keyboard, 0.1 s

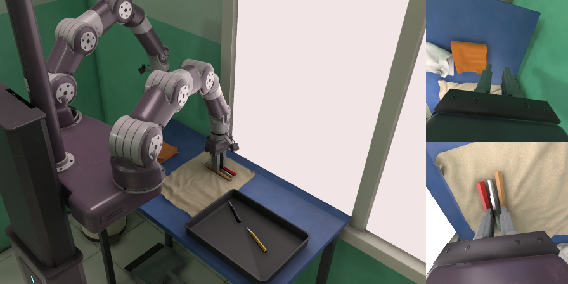R 35 1014 1294, 0 100 0, -69 0 -73, 19. L -175 878 1493, 5 100 6, 68 -8 73, 25. Base. Camera 1041, 1 58 82, 100 -1 0

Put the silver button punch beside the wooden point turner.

R> r3 z10
